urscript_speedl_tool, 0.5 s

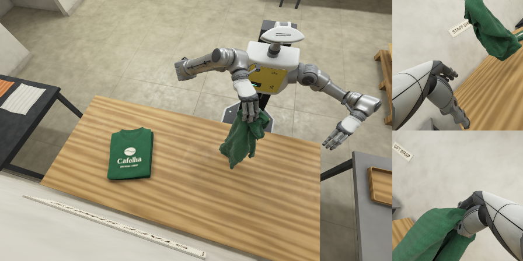R 173 666 394, 9 82 -56, 13 -57 -81, 2, tips 18 46 132, 30 63 136, 6 66 138, -11 57 132. L 620 938 407, -34 88 -33, 63 47 61, 104, tips 9 10 133, 25 -112 135, 7 -113 135, -11 -113 131. Base. Camera 1220, -5 89 46, 100 6 0

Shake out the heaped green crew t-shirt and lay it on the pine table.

speedl(in_tool([0.000, 0.112, -0.155, -0.37, 0.01, 0.00]), a=5) # right
rq_move(255) # right
set_thumb([0.000, 0.002, -0.001]) # right
set_index([-0.001, -0.004, -0.001]) # right
set_middle([0.000, 0.000, 0.000]) # right
set_ring([0.000, 0.000, 0.000]) # right
speedl(in_tool([0.035, -0.019, 0.011, 0.26, 0.13, 0.18]), a=5) # left
rq_move(0) # left
set_thumb([0.000, 0.000, 0.000]) # left
set_index([0.000, 0.000, 0.000]) # left
set_middle([0.000, 0.000, 0.000]) # left
set_ring([0.000, 0.000, 0.000]) # left
set_base([0.000, 0.000, 0.000])
